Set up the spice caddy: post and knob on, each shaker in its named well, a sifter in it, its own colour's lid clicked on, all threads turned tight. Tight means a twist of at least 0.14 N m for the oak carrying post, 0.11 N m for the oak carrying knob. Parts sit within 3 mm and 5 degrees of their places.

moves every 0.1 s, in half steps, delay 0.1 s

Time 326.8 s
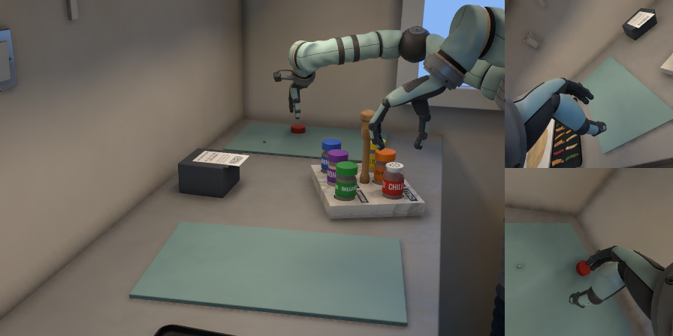C520 R532608665501600500494500600058t513504604i520575605m505574605e609556641 L560571477499600500600501494047t513490604i520431605m506431606e635545423

R519532578
R515524560
R510516539
R507506519
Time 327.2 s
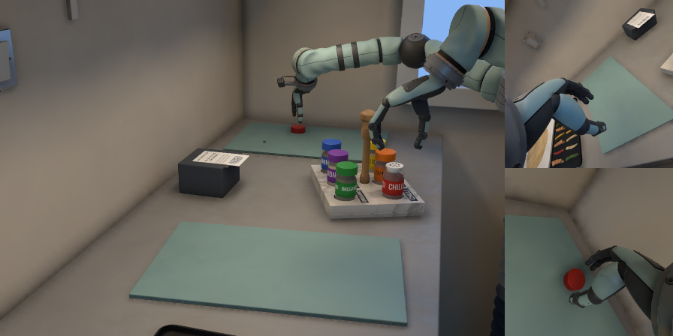C520 R536616683501600500494501600058t513504604i520575605m505574605e611561644 L560571477499600500600501494047t513490604i520431605m506431606e635545423

hold
hold
R503496497
R503500497
R501512498500502500500
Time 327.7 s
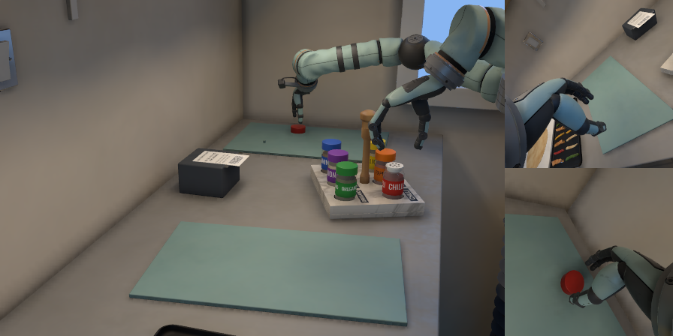C520 R536617684501600500494500600058t513504604i520575605m505574605e611562644 L560571477499600500600501494047t513490604i520431605m506431606e635545423

R501524498
R502530500
R504528499
R503514497
